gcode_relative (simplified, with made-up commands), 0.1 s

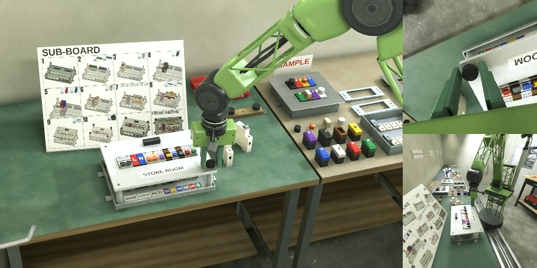R 787 107 80, 0 0 -100, 72 69 0, 30. Base. Camera 176 1213 1165, 40 -68 -61, -84 -54 5

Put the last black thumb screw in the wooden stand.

G91 G1 X0.0 Y0.0 Z0.0 A0.0 B0.0 C-8.6 S30.3
